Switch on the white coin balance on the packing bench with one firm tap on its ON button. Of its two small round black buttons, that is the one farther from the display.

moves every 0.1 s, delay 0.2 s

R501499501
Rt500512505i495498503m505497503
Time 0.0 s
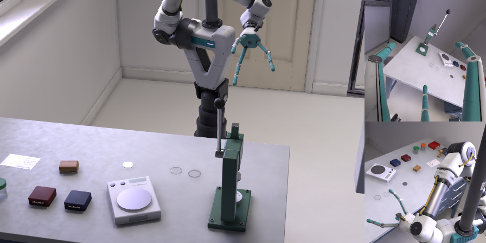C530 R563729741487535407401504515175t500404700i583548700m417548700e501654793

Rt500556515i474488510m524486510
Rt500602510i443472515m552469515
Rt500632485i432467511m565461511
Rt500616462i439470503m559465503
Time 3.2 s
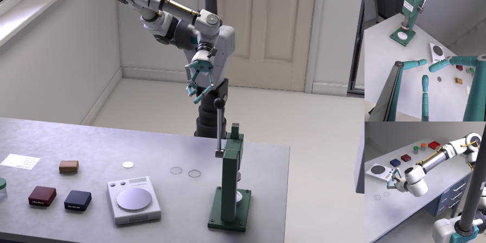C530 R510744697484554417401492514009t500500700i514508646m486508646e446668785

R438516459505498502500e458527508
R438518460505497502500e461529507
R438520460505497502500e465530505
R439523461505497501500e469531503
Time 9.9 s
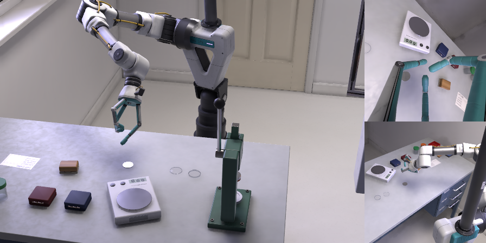C530 R451769673487568428401485504009t500499700i514508646m486508646e412694795

hold
hold
hold
hold
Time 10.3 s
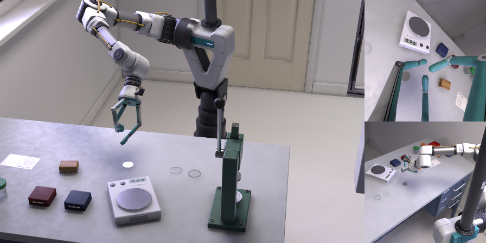C530 R451769673487568428401485504009t500499700i514508646m486508646e412694795

hold
hold
hold
hold
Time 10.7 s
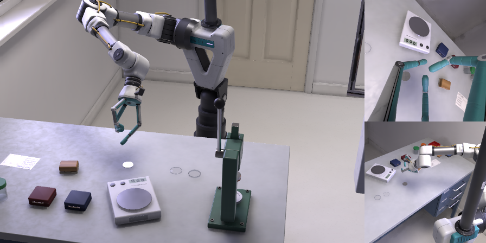C530 R451769673487568428401485504009t500499700i514508646m486508646e412694795

done
